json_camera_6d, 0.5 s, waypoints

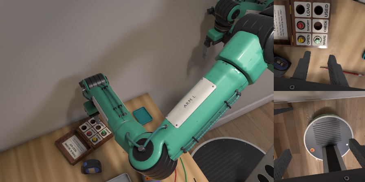R 337 -172 1192, 1 63 78, 84 -43 34, 110. L -139 112 1127, 1 63 78, 84 -43 34, 34. Camera 1085, -1 -63 -78
{"right": {"position": [0.337, -0.172, 1.192], "rotation": [-0.547, -0.646, 0.532, 0.837, -0.431, 0.336], "gripper": 0.110}, "left": {"position": [-0.139, 0.112, 1.127], "rotation": [-0.548, -0.646, 0.532, 0.836, -0.431, 0.339], "gripper": 0.034}}

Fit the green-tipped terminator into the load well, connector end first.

{"right": {"position": [0.337, -0.172, 1.193], "rotation": [-0.547, -0.647, 0.532, 0.837, -0.431, 0.337], "gripper": 0.110}, "left": {"position": [-0.144, 0.153, 1.174], "rotation": [-0.548, -0.652, 0.523, 0.836, -0.429, 0.342], "gripper": 0.034}}
